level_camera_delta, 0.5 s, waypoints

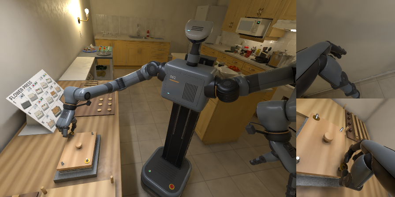R -379 592 538, 0 100 0, -20 0 -98, 8, tips 17 28 108, 25 61 109, 6 44 66, -13 42 58. L 444 432 250, 0 100 1, -42 -1 91, 96, tips 17 13 122, 29 -106 123, 6 -107 125, -18 -107 121. Camera 1548, 4 53 85, 100 -8 0

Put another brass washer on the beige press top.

R500506499500499499492t501501499i500495498m500500501r500499501 L500500500
